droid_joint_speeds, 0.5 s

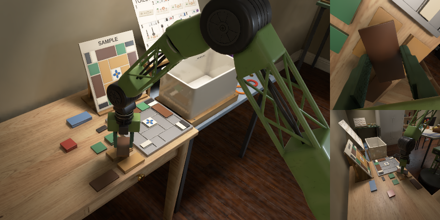R joints -6 42 102 1 37 49, 860 84 54, -1 1 -100, -69 -72 0, 46. Torso joints 533. Base. Camera 242 667 890, 48 -63 -61, -74 -66 10

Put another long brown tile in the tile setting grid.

[0.21, 0.08, -0.13, -0.02, 0.04, -1.41, 0.66, 0.000, 0.000, 0.000, 0.000]
